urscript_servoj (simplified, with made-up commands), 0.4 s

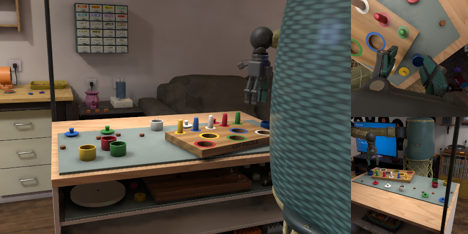R joints 98 75 82 124 92 88 -140, 579 -378 140, 0 1 -100, 16 -99 -1, 65. Torso joints 615. Camera -240 676 380, 76 -61 -24, -62 -78 2
servoj([1.7110, 1.3171, 1.4337, 2.1699, 1.6019, 1.5437, -2.4490])
rq_move(106)
set_torso([0.615])

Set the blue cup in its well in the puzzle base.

servoj([1.6768, 1.4192, 1.3729, 2.1767, 1.5343, 1.4854, -2.4439])
